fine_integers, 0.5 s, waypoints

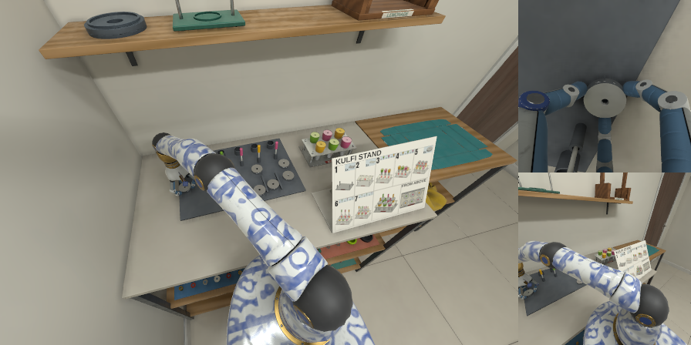R 612 324 24, 0 -1 -100, 14 99 -1, 50, tips 0 -33 147, 29 17 147, -29 17 147. Base. Head -14 50. Camera 15 133 764, 62 -15 -77, -23 -97 0
61162,32352,2434,-2227,-31332,83,5029,0,-3258,14680,2904,1694,14682,-2873,1672,14705,0,0,0,-2367,8775

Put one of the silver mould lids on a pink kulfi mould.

61159,32276,3715,-2364,-31324,82,3279,0,-2239,14393,1681,959,14285,-1636,876,14210,-1,-13,-1,-2370,8772
